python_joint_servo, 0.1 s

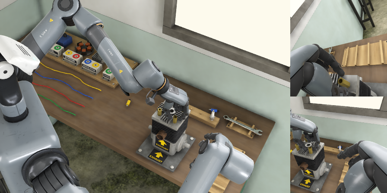R joints 22 72 6 108 112 -82 15, 514 -276 280, -27 49 -83, 88 48 0, 71, tips 16 -13 122, 29 105 124, 6 44 75, -13 40 66. L joints 115 48 -102 114 73 -49 75, 552 -71 217, -1 1 -100, -90 44 1, 10, tips 17 -27 123, 25 -65 125, 6 -43 75, -13 -40 67. Torso joints 603. Base. Camera 13 -780 1219, 35 60 -72, 87 -48 2
right.servo_j([0.386, 1.256, 0.112, 1.893, 1.952, -1.423, 0.259])
right.gripper.move(0.071)
right.move_thumb(0.016, -0.013, 0.122)
right.move_index(0.029, 0.105, 0.124)
right.move_middle(0.006, 0.044, 0.075)
right.move_ring(-0.013, 0.040, 0.066)
left.servo_j([1.999, 0.831, -1.786, 1.993, 1.282, -0.850, 1.308])
left.gripper.move(0.010)
left.move_thumb(0.017, -0.027, 0.123)
left.move_index(0.025, -0.065, 0.125)
left.move_middle(0.006, -0.043, 0.075)
left.move_ring(-0.013, -0.040, 0.067)
torso.move(0.603)
base.move(0.000, 0.000, 0.000)

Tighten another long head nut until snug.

right.servo_j([0.387, 1.255, 0.110, 1.894, 1.950, -1.421, 0.261])
left.servo_j([2.036, 0.789, -1.810, 1.996, 1.254, -0.950, 1.535])
left.move_thumb(0.016, -0.027, 0.124)
